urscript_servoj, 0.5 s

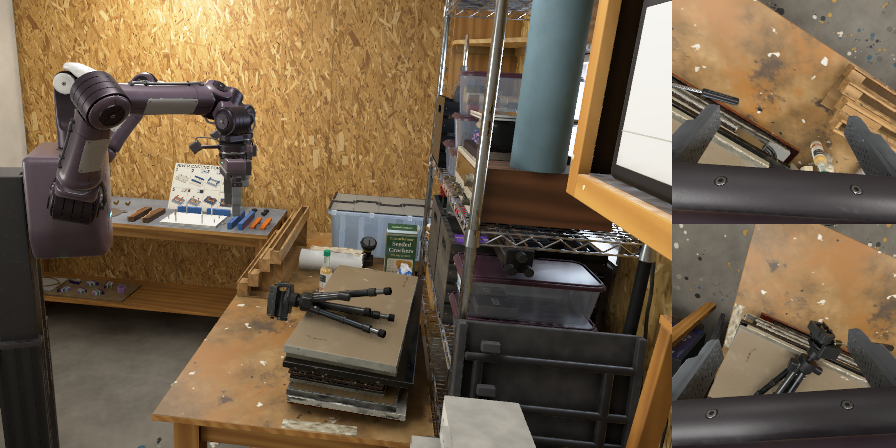R joints -14 146 34 101 -84 55 130, 430 -276 532, 0 1 -100, 0 100 1, 110. L joints 145 12 -136 78 -78 58 139, 530 143 512, 0 0 -100, 0 100 0, 110. Torso joints 840. Base. Camera 214 -1586 861, 34 90 -27, 94 -34 6
servoj([-0.2394, 2.5534, 0.5995, 1.7714, -1.4655, 0.9514, 2.2653]) # right
rq_move(0) # right
servoj([2.5384, 0.2073, -2.3748, 1.3562, -1.3559, 1.0133, 2.4272]) # left
rq_move(0) # left
set_torso([0.840])
set_base([0.000, 0.000, 0.0000])

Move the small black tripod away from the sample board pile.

servoj([-0.2379, 2.5522, 0.5980, 1.7723, -1.4664, 0.9511, 2.2636]) # right
servoj([2.5390, 0.2067, -2.3736, 1.3569, -1.3564, 1.0132, 2.4286]) # left
set_base([0.080, 0.126, -0.2695])
